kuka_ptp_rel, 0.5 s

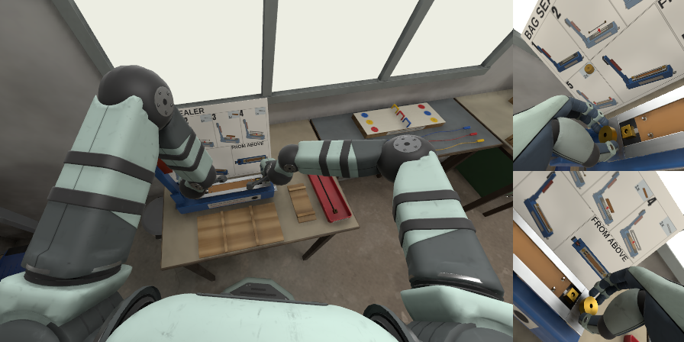R joints 88 13 65 92 46 35 -31, 521 -2 106, -1 1 -100, 97 23 0, 22, tips 12 22 104, 20 57 105, 5 56 105, -9 35 47. L joints 115 -4 11 117 39 24 57, 453 241 107, -1 0 -100, -75 -67 1, 22, tips 14 -22 104, 20 -56 105, 5 -57 105, -8 -35 48. Torso joints 838. Base. Head 4 57. Camera 125 5 758, 54 4 -84, 7 -100 0

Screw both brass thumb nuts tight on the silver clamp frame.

R: PTP_REL {A1 4.66, A2 2.11, A3 -13.66, A4 -13.31, A5 -28.59, A6 -48.85, A7 -57.45}
R: GRIP(33.2)
R: SET_thumb({thumb_x 0.5, thumb_y -6.2, thumb_z 0.5})
R: SET_index({index_x 0.0, index_y 4.7, index_z 0.0})
R: SET_middle({middle_x 0.0, middle_y 4.4, middle_z 0.8})
R: SET_ring({ring_x 0.0, ring_y -1.3, ring_z 7.2})
L: PTP_REL {A1 -7.35, A2 0.52, A3 8.75, A4 -26.05, A5 17.98, A6 -46.03, A7 33.41}
L: GRIP(33.6)
L: SET_thumb({thumb_x -1.7, thumb_y 6.5, thumb_z 0.1})
L: SET_index({index_x 0.0, index_y -4.4, index_z 0.0})
L: SET_middle({middle_x 1.0, middle_y -4.7, middle_z -0.3})
L: SET_ring({ring_x 0.0, ring_y 1.7, ring_z 6.7})
SET_torso({t1 -1.2})
